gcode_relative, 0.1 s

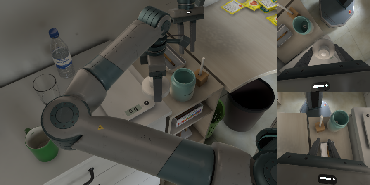R 554 -175 852, -36 29 -89, 49 87 9, 35. L 487 98 926, -5 -1 -100, -73 68 4, 92. Base. Camera 119 554 1661, 43 -43 -79, -73 -68 -2

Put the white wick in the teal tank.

T1 G91 G1 X-8.8 Y-1.7 Z5.9 A3.1 B5.8 C-1.4 S34.5
T2 G91 G1 X0.0 Y0.0 Z0.0 A0.0 B0.0 C0.0 S82.4
